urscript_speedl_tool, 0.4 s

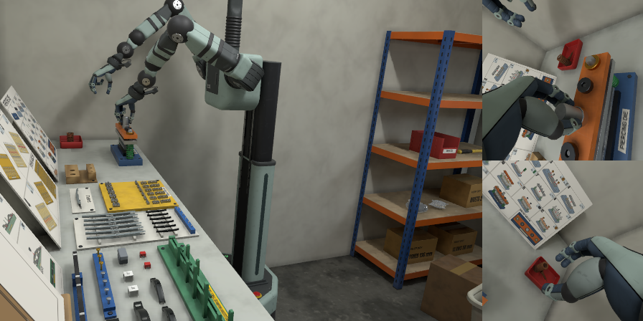R -573 217 1748, -1 100 -1, -91 -1 -42, 38, tips 13 14 104, 20 65 106, 5 65 105, -8 34 56. L -445 315 1649, 1 100 0, 97 -1 -22, 18, tips 14 -20 105, 21 -50 106, 5 -51 105, -8 -34 50. Base. Camera 470, 2 26 97, 100 -8 0

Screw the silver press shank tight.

speedl(in_tool([0.001, 0.000, 0.000, 0.00, 0.00, 0.00]), a=5) # right
rq_move(134) # right
set_thumb([0.000, 0.000, 0.000]) # right
set_index([0.000, 0.000, 0.000]) # right
set_middle([0.000, 0.000, 0.000]) # right
set_ring([0.000, 0.000, 0.000]) # right
speedl(in_tool([0.004, 0.004, 0.000, 0.02, -0.02, 2.06]), a=5) # left
rq_move(246) # left
set_thumb([-0.002, -0.003, -0.002]) # left
set_index([0.000, 0.000, 0.000]) # left
set_middle([0.000, 0.000, 0.000]) # left
set_ring([0.000, -0.002, -0.003]) # left
set_base([0.000, 0.000, 0.000])
